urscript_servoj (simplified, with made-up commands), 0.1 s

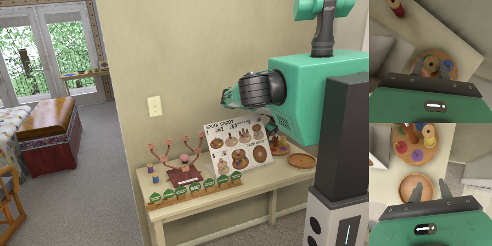R joints 9 57 -46 127 -150 64 32, 427 -252 111, 39 18 -90, 43 -90 1, 44. L joints 70 -5 -110 69 -127 77 120, 592 -92 85, 36 21 -91, 52 -85 1, 35. Torso joints 787. Base. Camera -795 676 849, 91 -17 -38, -21 -97 -9
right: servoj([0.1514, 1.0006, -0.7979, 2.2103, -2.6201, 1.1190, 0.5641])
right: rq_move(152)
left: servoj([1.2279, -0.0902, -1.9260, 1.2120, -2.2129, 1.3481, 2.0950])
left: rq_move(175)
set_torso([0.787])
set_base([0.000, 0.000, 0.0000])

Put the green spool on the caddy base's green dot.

left: servoj([1.2183, -0.0935, -1.9301, 1.1981, -2.2190, 1.3388, 2.0924])
left: rq_move(254)
set_base([0.000, 0.000, -0.0003])
